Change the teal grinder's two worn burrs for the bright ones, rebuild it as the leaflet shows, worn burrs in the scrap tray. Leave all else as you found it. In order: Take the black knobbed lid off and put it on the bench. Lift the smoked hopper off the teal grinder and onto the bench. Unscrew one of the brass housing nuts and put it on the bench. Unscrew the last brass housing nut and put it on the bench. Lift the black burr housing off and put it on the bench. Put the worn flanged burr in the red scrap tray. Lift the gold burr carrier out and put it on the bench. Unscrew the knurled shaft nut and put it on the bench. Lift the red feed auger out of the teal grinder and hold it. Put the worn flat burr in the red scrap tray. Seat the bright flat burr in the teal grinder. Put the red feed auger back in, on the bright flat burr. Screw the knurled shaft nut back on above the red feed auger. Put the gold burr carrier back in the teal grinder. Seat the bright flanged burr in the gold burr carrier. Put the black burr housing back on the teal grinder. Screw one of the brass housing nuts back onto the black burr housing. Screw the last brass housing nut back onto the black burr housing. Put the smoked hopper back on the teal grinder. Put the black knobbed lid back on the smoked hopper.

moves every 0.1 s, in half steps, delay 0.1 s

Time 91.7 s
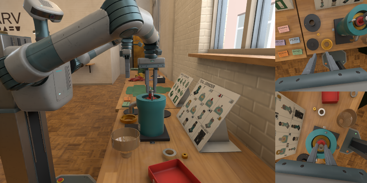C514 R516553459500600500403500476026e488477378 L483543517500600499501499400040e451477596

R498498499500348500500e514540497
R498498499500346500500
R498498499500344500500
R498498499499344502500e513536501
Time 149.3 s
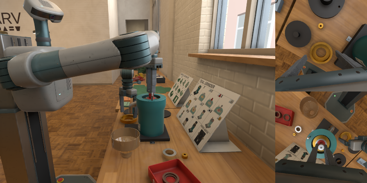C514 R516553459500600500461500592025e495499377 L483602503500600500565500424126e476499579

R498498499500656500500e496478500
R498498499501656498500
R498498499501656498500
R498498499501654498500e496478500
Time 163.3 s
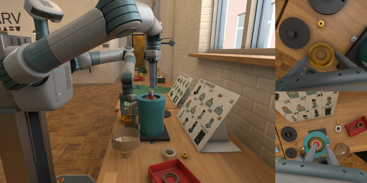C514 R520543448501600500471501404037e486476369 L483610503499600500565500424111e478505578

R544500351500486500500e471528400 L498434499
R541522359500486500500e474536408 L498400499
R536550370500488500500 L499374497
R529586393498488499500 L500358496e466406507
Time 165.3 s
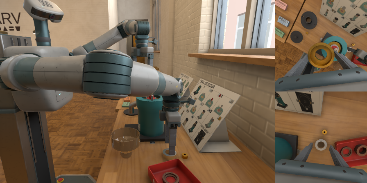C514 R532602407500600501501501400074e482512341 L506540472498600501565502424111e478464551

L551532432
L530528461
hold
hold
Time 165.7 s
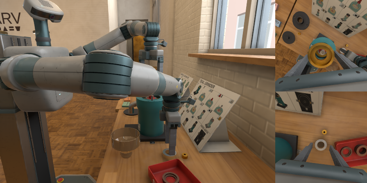C514 R532602407500600501501501400074e482512341 L516545459499600501565501424111e484467537

hold
hold
hold
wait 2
R498498506 L496496505
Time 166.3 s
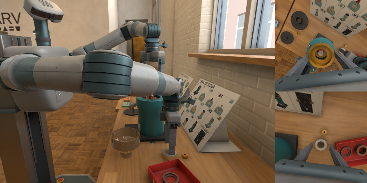C514 R532602407500600501501501400074e482512341 L516546458499600500565500424111e484468536

hold
hold
hold
hold
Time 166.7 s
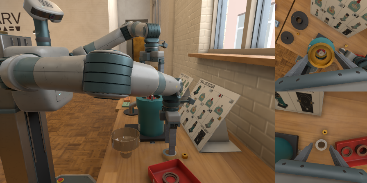C514 R532602407500600501501501400074e482512341 L516546458499600500565501424111e484468537

L499498502
L497500501
L497506501
L497508501
L497510501
L497510501
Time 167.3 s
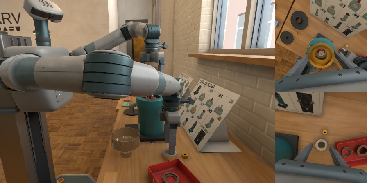C514 R532602407500600501501501400074e482512341 L516547458499600500565500424111e485469537

L497512501
L497512501
L497510501
L497510501
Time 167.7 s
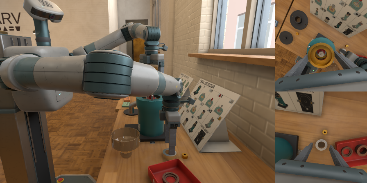C514 R532602407500600501501501400074e482512341 L516549458499600500565501424111e485470537

L497510501
L497512501
L497512501
L497512501
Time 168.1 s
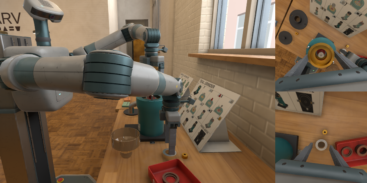C514 R532602407500600501501501400074e482512341 L516551458499600500565500424111e486471537

L497510501
L497510501
L497510501
L497510503
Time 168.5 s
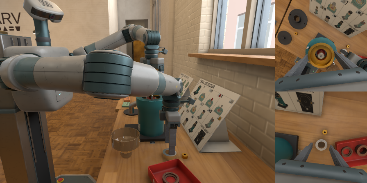C514 R532602407500600501501501400074e482512341 L516554458499600500565501424111e486472537

L497510501
L499510502e503506497
L499512502e503506497
L499512502
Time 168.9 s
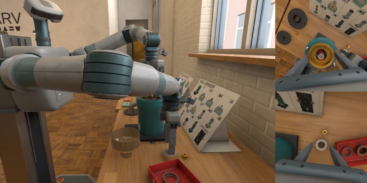C514 R532602407500600501501501400074e482512341 L516556458499600500565501424111e487473537

L497512503
L497510503
L497510501
L497506501
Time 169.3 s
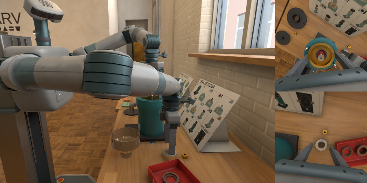C514 R532602407500600501501501400074e482512341 L516558458499600500565501424111e487474537

hold
L497496501
hold
hold
hold
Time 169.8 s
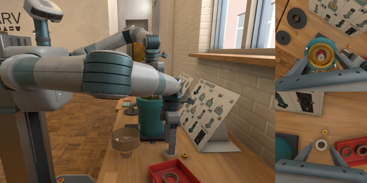C514 R532602407500600501501501400074e482512341 L516558458499600500565501424111e487474536

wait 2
R498512499 L497498501500500500515
R498528499 L497494501
R498540499 L497468501
R497540501 L499440506
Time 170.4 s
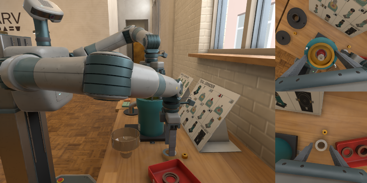C514 R532604407500600501501501400074e482513341 L516558458499600500565501424126e487474536

R497528501 L507416529500504500500
R497514501498500499474 L514412558498508499500
R497502501 L523430593500514500500e474486571
L531456620500520500460e473502589
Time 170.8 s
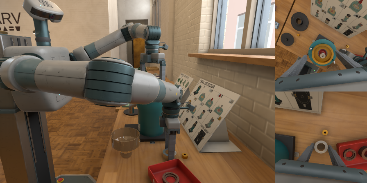C514 R532609407500600500501500400057e483516342 L518546463500600500563500423126e485470539

R499496502500500500500 L538478636500522500460e473516597
L538492645500522500460e473524599
R499494502 L539498647500522500500
R497486501 L539500647503522499500
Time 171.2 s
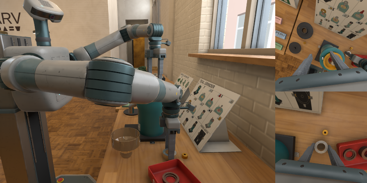C514 R532609407500600500501500400057e483516342 L524542483500600499554500416074e480471554

R497462501 L540506645503524499500
R497434501 L538514645503524499500
R497402501e494448498 L537534638500526500500e476546572
R497376501e494434498 L534556630500526500500e478552567
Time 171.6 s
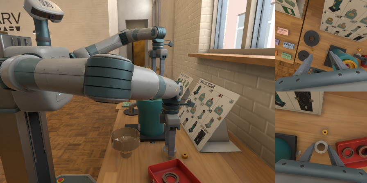C514 R532603407500600500501500400057e483515341 L530544506500600500543500410074e475476569

R497360503e493426501 L529582615500528500500e487560555
R496352505e492426503 L524602597501530498500e493566547
R495352511e492428508 L518622575503530499500
R494352515e493428512 L514634558501530498500
